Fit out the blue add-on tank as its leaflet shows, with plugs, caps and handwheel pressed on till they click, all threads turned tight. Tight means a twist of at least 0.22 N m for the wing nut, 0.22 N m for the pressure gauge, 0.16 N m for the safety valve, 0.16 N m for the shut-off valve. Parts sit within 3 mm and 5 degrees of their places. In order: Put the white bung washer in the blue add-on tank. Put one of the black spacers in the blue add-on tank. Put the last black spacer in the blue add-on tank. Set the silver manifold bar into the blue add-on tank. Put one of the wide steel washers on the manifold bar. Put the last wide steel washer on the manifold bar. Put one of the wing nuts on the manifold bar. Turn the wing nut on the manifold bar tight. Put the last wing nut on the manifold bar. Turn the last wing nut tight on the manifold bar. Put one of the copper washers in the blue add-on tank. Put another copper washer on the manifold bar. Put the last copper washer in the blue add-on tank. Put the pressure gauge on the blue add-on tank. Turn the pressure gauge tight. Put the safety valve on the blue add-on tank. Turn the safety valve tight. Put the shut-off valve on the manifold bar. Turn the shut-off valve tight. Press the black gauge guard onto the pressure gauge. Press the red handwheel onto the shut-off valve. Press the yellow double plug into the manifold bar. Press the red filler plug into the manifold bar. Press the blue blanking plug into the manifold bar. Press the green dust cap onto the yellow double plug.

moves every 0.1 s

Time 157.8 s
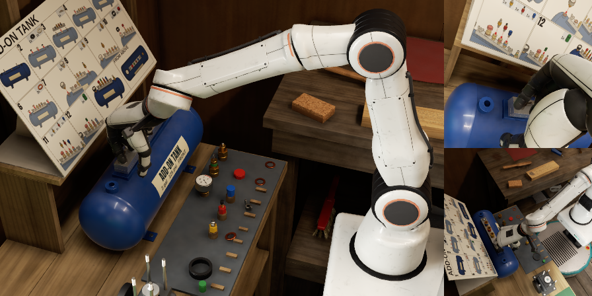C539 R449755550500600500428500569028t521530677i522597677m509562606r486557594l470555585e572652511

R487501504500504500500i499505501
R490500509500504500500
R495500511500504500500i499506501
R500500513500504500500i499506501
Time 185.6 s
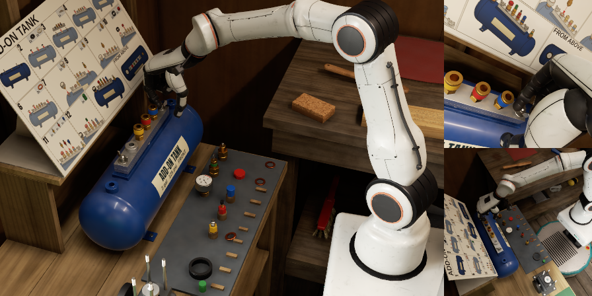C539 R466756609501600500418500557026t521531676i523594677m509562605r486557593l469555584e570656529

R500500514i498509501
R506500515500499500500i498511501
R509501512i497510501
R509502508i498507501
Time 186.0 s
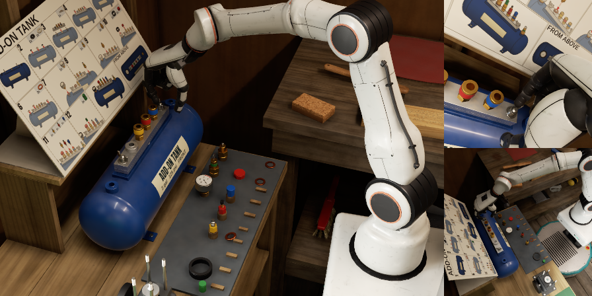C539 R466756614500600500416501555031t521531676i522604678m509562606r486557593l469555584e568657533

R508500503i498502500
R508499501
Ri499497499
R503499499i500495499
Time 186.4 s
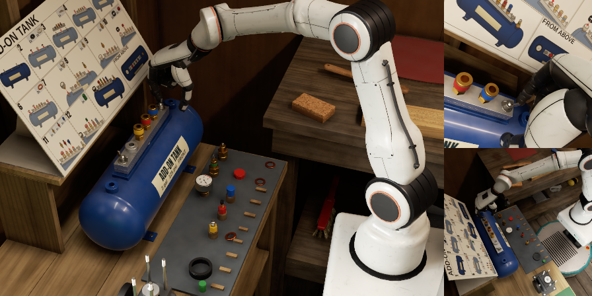C539 R469756616500600500416500555033t521531676i520608678m509562606r486557593l469555584e569657533

Ri500494499
Ri500494500
R501499498i501493500
Ri501493500
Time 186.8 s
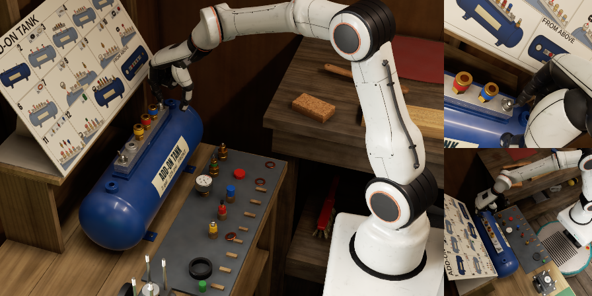C539 R469756616500600500417500555032t521531676i520606678m509562605r486557593l469555584e570657533

Ri501492499
hold
R503499497i501493499
R505499497i501493499
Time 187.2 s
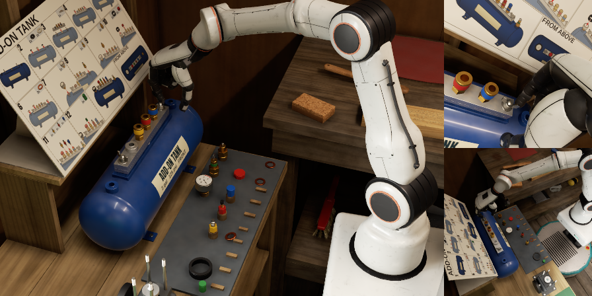C539 R469756616500600500417500555031t521531676i521604678m509562605r486557593l469555584e570657532

R506499496i501493499
R506499496
hold
Ri500493499
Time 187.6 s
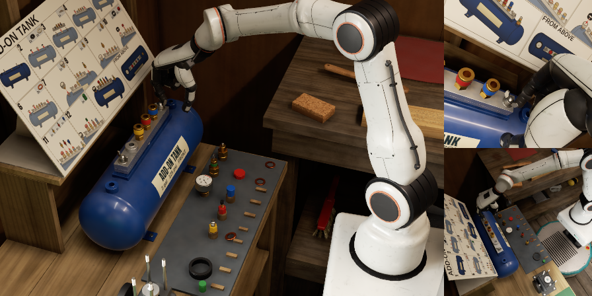C539 R471756615500600500417500555031t521531676i521603678m509562605r486557593l469555584e571656531

hold
hold
R504499496i501492499
R506499494
R506499493
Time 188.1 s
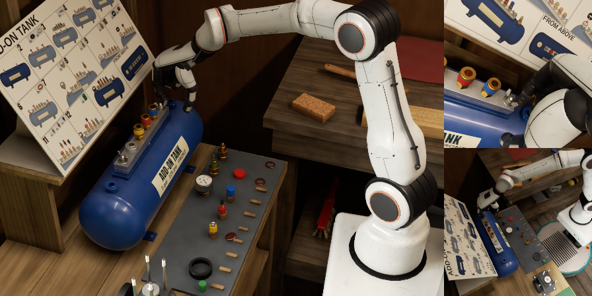C539 R472756614500600500417500555031t521531676i521604678m509562605r486557593l469555584e572656531

R505499493
Ri501490498
Ri501488498
hold
Ri502487498
